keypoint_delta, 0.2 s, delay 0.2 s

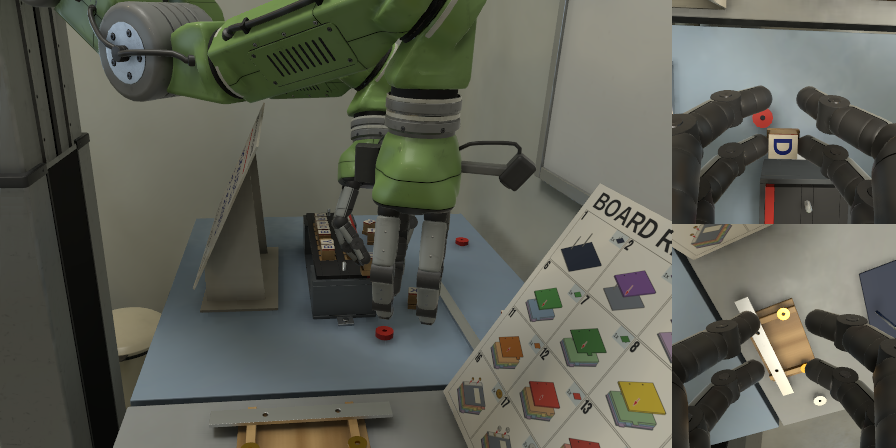R 70 239 452, 0 100 0, -24 0 -97, 28, tips 18 -22 147, 18 21 147, -18 22 147, -18 -22 147. L 55 301 682, 2 92 -38, -99 -3 -11, 15, tips 19 15 146, 18 -16 146, -18 -17 147, -18 17 147. Base. Camera 434, 1 36 93, 100 -2 0

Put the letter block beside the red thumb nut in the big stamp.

R500500500499500495502500504t500501500i500500500m500500500r500500500 L491492614485499500494503500t500500500i500500500m500502499r500497499
